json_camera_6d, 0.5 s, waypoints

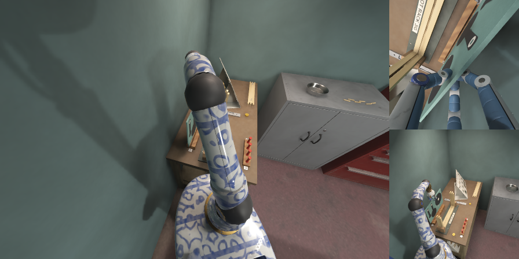R 9 -160 763, 5 53 84, -96 -21 19, 1, tips 0 -12 146, 5 4 145, -5 4 145. Base. Camera 784, 0 -63 -78
{"arm": {"position": [0.009, -0.160, 0.763], "rotation": [-0.282, 0.818, -0.501, -0.958, -0.212, 0.192], "gripper": 0.001, "thumb": [0.000, -0.012, 0.146], "index": [0.005, 0.004, 0.145], "middle": [-0.005, 0.004, 0.145]}, "base": [0.000, 0.000, 0.000]}

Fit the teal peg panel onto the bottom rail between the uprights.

{"arm": {"position": [0.009, -0.190, 0.724], "rotation": [-0.288, 0.818, -0.499, -0.956, -0.213, 0.201], "gripper": 0.026, "thumb": [0.000, 0.013, 0.130], "index": [-0.021, -0.013, 0.121], "middle": [0.021, -0.012, 0.121]}, "base": [0.000, 0.000, 0.000]}
